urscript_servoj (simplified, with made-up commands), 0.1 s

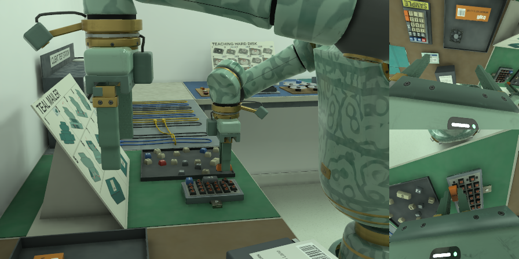R joints 68 19 -70 115 118 -140 -44, 391 -43 64, 1 0 -100, -8 100 0, 18. L joints 118 49 -97 70 142 -124 65, 575 385 257, 0 0 -100, 0 -100 0, 110. Torso joints 269. Base. Camera 495 866 408, -3 -96 -27, -100 3 0
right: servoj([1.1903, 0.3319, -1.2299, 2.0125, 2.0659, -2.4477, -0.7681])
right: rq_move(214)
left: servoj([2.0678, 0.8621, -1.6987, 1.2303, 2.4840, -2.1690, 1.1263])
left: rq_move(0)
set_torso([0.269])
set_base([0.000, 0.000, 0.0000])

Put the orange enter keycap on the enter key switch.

right: servoj([1.1712, 0.3227, -1.2287, 2.0117, 2.0429, -2.4499, -0.7900])
right: rq_move(225)
